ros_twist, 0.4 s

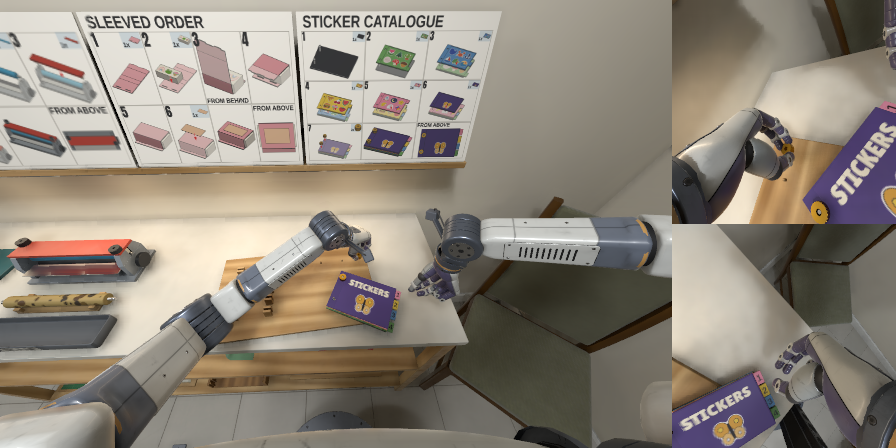R 416 -232 76, -8 57 -82, 11 -81 -57, 13, tips 15 33 124, 24 61 125, 6 61 125, -10 40 66, -21 39 59. L 549 -91 56, 3 -3 -100, -71 70 -4, 10, tips 16 -36 123, 24 -62 124, 5 -61 124, -10 -42 56, -22 -42 51. Base. Head -3 45. Camera 131 -4 622, 70 -3 -71, -4 -100 0

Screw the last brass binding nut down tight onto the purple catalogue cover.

right_twist: {linear: {x: 0.000, y: 0.000, z: 0.000}, angular: {x: 0.00, y: 0.00, z: 0.00}}
right_gripper: {position: 0.013}
right_thumb: {thumb_x: 0.000, thumb_y: 0.000, thumb_z: 0.000}
right_index: {index_x: 0.000, index_y: 0.000, index_z: 0.000}
right_middle: {middle_x: 0.000, middle_y: 0.000, middle_z: 0.000}
right_ring: {ring_x: 0.000, ring_y: 0.000, ring_z: 0.000}
right_little: {little_x: 0.000, little_y: 0.000, little_z: 0.000}
left_twist: {linear: {x: -0.160, y: 0.094, z: 0.052}, angular: {x: 0.00, y: -0.01, z: 0.81}}
left_gripper: {position: 0.000}
left_thumb: {thumb_x: 0.000, thumb_y: 0.003, thumb_z: 0.001}
left_index: {index_x: 0.001, index_y: -0.002, index_z: 0.002}
left_middle: {middle_x: 0.000, middle_y: 0.000, middle_z: 0.000}
left_ring: {ring_x: -0.002, ring_y: -0.003, ring_z: -0.002}
left_little: {little_x: 0.000, little_y: 0.000, little_z: 0.000}
cmd_vel: {linear: {x: 0.000, y: 0.000}, angular: {z: 0.000}}
head: {pan: 0.00, tilt: 0.00}
